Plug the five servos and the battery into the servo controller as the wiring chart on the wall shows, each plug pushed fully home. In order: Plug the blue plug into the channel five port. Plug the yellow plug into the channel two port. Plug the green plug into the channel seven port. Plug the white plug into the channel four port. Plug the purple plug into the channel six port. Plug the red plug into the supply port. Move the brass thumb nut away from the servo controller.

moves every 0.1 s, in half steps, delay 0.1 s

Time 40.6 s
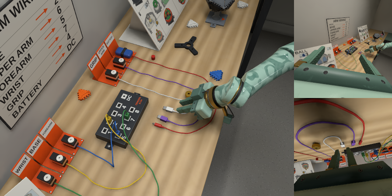C554 R519695380434570527462500408022e619647397 L476607244468524592594517528110e533639153

R476516510
R469524514
R469528514499498498500
R476528510
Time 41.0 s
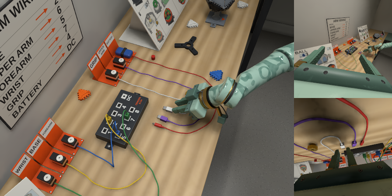C554 R514699382435571527462500408022e615650396 L476607244468524592594517528110e533639153

R484524508
R493514504
hold
hold
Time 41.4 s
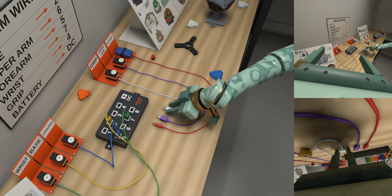C554 R510703384435571526462500407022e613651395 L476607244468524592594517528110e533639153

hold
R500498500500500500478
hold
hold
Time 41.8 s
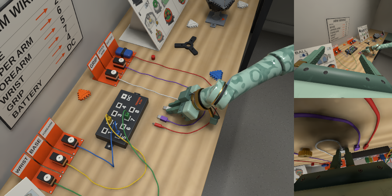C554 R510703384435571526462500407014e613651395 L476607244468524592594517528110e533639153

hold
R500498500
R500490500
R500478500498502501500
R496462500491510505500
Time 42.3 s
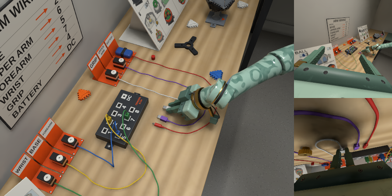C554 R510701384435571526462499408014e613650395 L476607244468524592594517528110e533639153

R488450499481520507500
R480446501464540514500
R473450500450556521500
R466454500443566525500
